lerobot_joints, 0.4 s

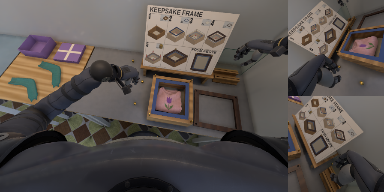R joints 5 64 9 98 76 -72 -17, 494 -470 1026, 0 0 -100, 93 36 0, 24, tips 15 28 124, 21 67 126, 4 67 125, -12 67 122, -28 69 109. L joints 28 35 -50 128 35 -78 20, 407 57 953, 0 0 -100, -71 71 0, 12, tips 15 -33 125, 21 -60 126, 4 -60 125, -13 -61 121, -27 -63 109. Torso joints 780. Base. Head 0 66. Camera 110 0 1468, 41 0 -91, 0 -100 0
{"right_j1.pos": 5.2, "right_j2.pos": 63.6, "right_j3.pos": 9.1, "right_j4.pos": 98.3, "right_j5.pos": 75.9, "right_j6.pos": -71.8, "right_j7.pos": -17.4, "right_grip.pos": 25, "right_thumb_x.pos": 14.7, "right_thumb_y.pos": 27.6, "right_thumb_z.pos": 124.2, "right_index_x.pos": 20.9, "right_index_y.pos": 66.5, "right_index_z.pos": 125.6, "right_middle_x.pos": 4.1, "right_middle_y.pos": 66.5, "right_middle_z.pos": 125.4, "right_ring_x.pos": -12.1, "right_ring_y.pos": 66.6, "right_ring_z.pos": 121.9, "right_little_x.pos": -27.6, "right_little_y.pos": 68.8, "right_little_z.pos": 109.2, "left_j1.pos": 28.2, "left_j2.pos": 35.2, "left_j3.pos": -49.5, "left_j4.pos": 128.5, "left_j5.pos": 35.4, "left_j6.pos": -77.9, "left_j7.pos": 20.2, "left_grip.pos": 12, "left_thumb_x.pos": 15.5, "left_thumb_y.pos": -33.5, "left_thumb_z.pos": 124.6, "left_index_x.pos": 21.0, "left_index_y.pos": -60.2, "left_index_z.pos": 125.6, "left_middle_x.pos": 4.0, "left_middle_y.pos": -60.2, "left_middle_z.pos": 125.4, "left_ring_x.pos": -12.7, "left_ring_y.pos": -60.6, "left_ring_z.pos": 121.4, "left_little_x.pos": -27.1, "left_little_y.pos": -62.7, "left_little_z.pos": 109.0, "t1.pos": 779.8, "forward.pos": 0.0, "left.pos": 0.0, "turn_left.pos": 0.0, "pan.pos": -0.1, "tilt.pos": 65.9}

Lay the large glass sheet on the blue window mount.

{"right_j1.pos": 14.0, "right_j2.pos": 63.9, "right_j3.pos": 3.7, "right_j4.pos": 90.1, "right_j5.pos": 70.4, "right_j6.pos": -70.9, "right_j7.pos": -11.5, "right_grip.pos": 25, "right_thumb_x.pos": 14.8, "right_thumb_y.pos": 27.2, "right_thumb_z.pos": 124.2, "right_index_x.pos": 20.9, "right_index_y.pos": 65.8, "right_index_z.pos": 125.1, "right_middle_x.pos": 4.1, "right_middle_y.pos": 66.4, "right_middle_z.pos": 125.5, "right_ring_x.pos": -12.1, "right_ring_y.pos": 66.5, "right_ring_z.pos": 122.0, "right_little_x.pos": -27.6, "right_little_y.pos": 68.7, "right_little_z.pos": 109.2, "left_j1.pos": 28.2, "left_j2.pos": 35.2, "left_j3.pos": -49.5, "left_j4.pos": 128.5, "left_j5.pos": 35.4, "left_j6.pos": -77.9, "left_j7.pos": 20.2, "left_grip.pos": 12, "left_thumb_x.pos": 15.6, "left_thumb_y.pos": -33.4, "left_thumb_z.pos": 124.6, "left_index_x.pos": 21.2, "left_index_y.pos": -60.6, "left_index_z.pos": 125.8, "left_middle_x.pos": 4.3, "left_middle_y.pos": -59.9, "left_middle_z.pos": 125.6, "left_ring_x.pos": -12.7, "left_ring_y.pos": -60.5, "left_ring_z.pos": 121.4, "left_little_x.pos": -27.1, "left_little_y.pos": -62.7, "left_little_z.pos": 109.0, "t1.pos": 779.8, "forward.pos": 0.0, "left.pos": 0.0, "turn_left.pos": 0.0, "pan.pos": 0.0, "tilt.pos": 65.9}
